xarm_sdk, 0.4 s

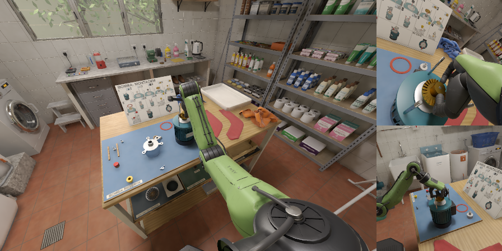R 661 -299 210, 0 0 -100, 92 -40 0, 13, tips 14 29 106, 17 68 108, 6 44 69, -10 41 61. Base. Head -27 41. Camera 125 -42 640, 67 -35 -65, -46 -89 0
arm.set_servo_cartesian([661.5, -299.3, 210.5, -180.0, 0.1, 66.3])
arm.set_gripper_position(112)
arm.move_thumb(13.7, 28.6, 105.6)
arm.move_index(17.4, 68.3, 107.8)
arm.move_middle(6.5, 44.3, 69.0)
arm.move_ring(-10.3, 41.0, 61.4)
base.move(0.0, 0.0, 0.0)
head.move(-27.3, 40.7)

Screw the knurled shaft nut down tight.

arm.set_servo_cartesian([661.5, -296.8, 212.1, -180.1, 0.2, 66.2])
arm.set_gripper_position(155)
arm.move_thumb(17.5, 24.2, 106.5)
arm.move_index(17.4, 69.3, 107.8)
arm.move_middle(6.5, 43.3, 73.5)
arm.move_ring(-10.3, 40.0, 66.4)
base.move(0.0, 0.0, 0.1)
